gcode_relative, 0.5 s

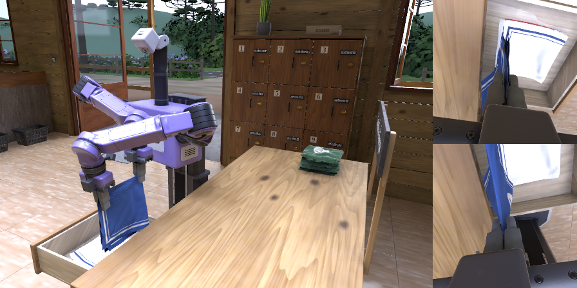R 313 170 964, 1 0 -100, 21 -98 0, 6. L 483 204 936, -16 -3 -99, 21 -98 0, 8. Base. Camera 945 1027 1414, -75 -59 -29, -63 78 2

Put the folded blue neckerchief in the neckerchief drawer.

T1 G91 G1 X-3.4 Y14.5 Z-54.9 A4.8 B0.8 C0.1 S6.1
T2 G91 G1 X-3.4 Y15.9 Z-55.7 A4.8 B1.1 C0.1 S6.4
